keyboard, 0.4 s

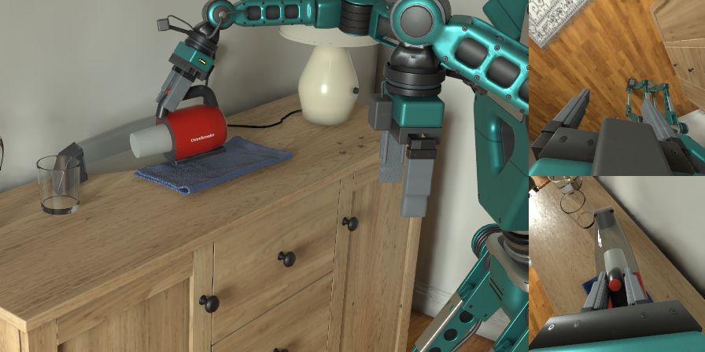R -177 540 1736, -48 84 -26, -43 4 90, 29. L 182 399 973, 0 100 0, -12 0 99, 94. Camera 696, 2 37 93, 100 -4 0

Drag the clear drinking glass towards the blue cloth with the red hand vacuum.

R> a34 s6 q2 x29
